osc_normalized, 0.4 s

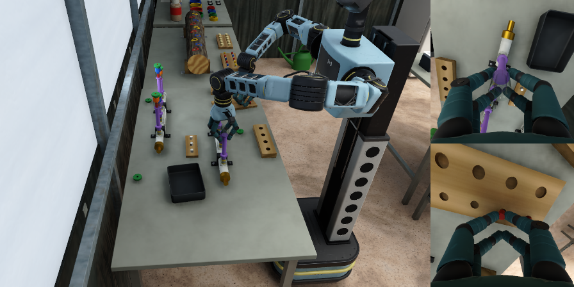R 359 -314 33, 0 0 -100, -86 -50 0, 6, tips 19 -11 129, 19 10 130, -19 5 127, -19 -5 128. L 510 131 167, -2 0 -100, 97 26 -2, 17, tips 18 15 130, 19 -17 131, -19 -8 128, -19 8 129. Base. Camera 637 1142 904, -8 -79 -61, -100 8 2

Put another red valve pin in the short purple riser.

[0.012, 0.270, 0.208, 0.000, 0.000, 0.000, 0.99, 0.000, -0.007, 0.001, 0.000, 0.013, 0.010, 0.000, 0.014, 0.007, 0.000, -0.013, 0.010, -0.011, 0.029, 0.163, 0.000, 0.000, 0.000, 0.33, 0.000, 0.041, 0.006, 0.000, -0.028, 0.001, 0.000, -0.066, 0.011, 0.000, 0.069, 0.013, 0.000, 0.000, 0.000]
